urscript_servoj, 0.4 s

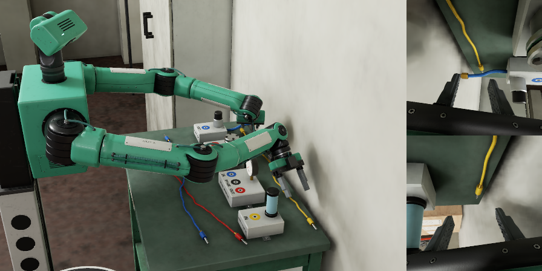R joints 79 17 -87 51 -139 97 -73, 814 -294 106, 20 -65 -73, 96 30 0, 70. L joints 81 7 -88 49 -137 101 -70, 804 177 123, 23 64 -73, -94 34 0, 48. Torso joints 666. Base. Camera 151 -1611 1103, 21 85 -48, 97 -25 0
servoj([1.3845, 0.2997, -1.5126, 0.8954, -2.4318, 1.6885, -1.2738]) # right
rq_move(93) # right
servoj([1.4149, 0.1149, -1.5339, 0.8482, -2.3993, 1.7671, -1.2155]) # left
rq_move(145) # left
set_torso([0.666])
set_base([0.000, 0.000, 0.0000])

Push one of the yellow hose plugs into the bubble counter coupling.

servoj([1.3168, 0.2836, -1.5414, 0.7254, -2.4485, 1.5120, -1.3207]) # right
servoj([1.4147, 0.1157, -1.5338, 0.8491, -2.3993, 1.7671, -1.2152]) # left
set_base([0.000, 0.000, -0.0003])
